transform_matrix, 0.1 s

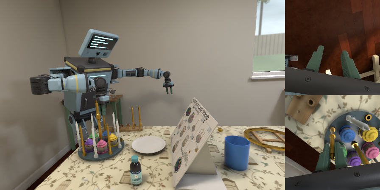R 445 -200 179, 0 0 -100, 100 -5 0, 10. L 448 708 152, 8 9 -99, 100 -1 8, 40. Base. Camera 1247 -778 470, -61 77 -19, 79 61 -6
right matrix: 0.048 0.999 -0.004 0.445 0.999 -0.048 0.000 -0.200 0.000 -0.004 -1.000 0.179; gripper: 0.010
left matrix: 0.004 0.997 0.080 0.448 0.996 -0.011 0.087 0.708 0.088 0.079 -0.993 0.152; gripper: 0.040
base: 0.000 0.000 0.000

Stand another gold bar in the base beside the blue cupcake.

right matrix: 0.048 0.999 -0.004 0.446 0.999 -0.048 0.001 -0.200 0.001 -0.004 -1.000 0.174; gripper: 0.000
